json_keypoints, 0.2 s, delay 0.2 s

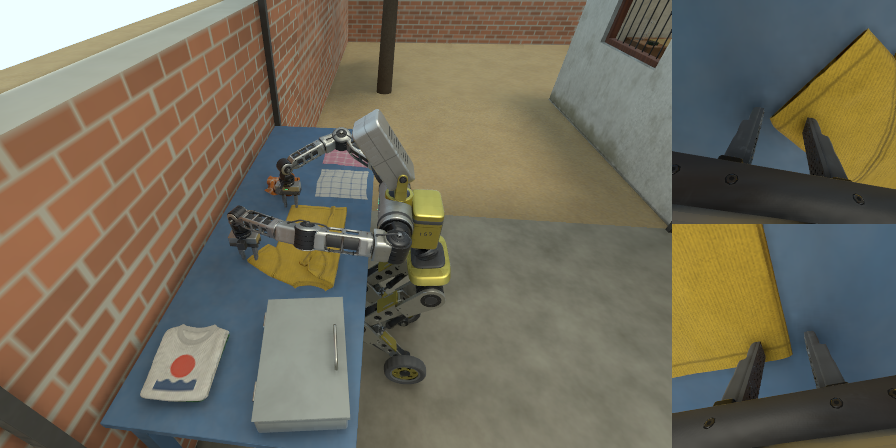R 520 -219 21, -4 0 -100, 100 0 -4, 42. L 612 136 21, -3 0 -100, -100 0 3, 42. Base. Camera 139 1061 1013, 10 -76 -65, -99 -12 -1
{"right": {"points": [524.9, -219.4, 140.9, 489.3, -219.3, 22.2, 551.5, -219.3, 19.9]}, "left": {"points": [615.6, 135.9, 141.1, 580.8, 136.4, 22.1, 642.9, 136.2, 20.2]}, "base": [0.0, 0.0, 0.000]}

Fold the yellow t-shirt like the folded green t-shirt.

{"right": {"points": [524.8, -219.3, 131.6, 489.3, -219.2, 12.8, 551.5, -219.3, 10.5]}, "left": {"points": [615.6, 135.6, 132.2, 580.7, 136.1, 13.2, 642.9, 135.9, 11.2]}}
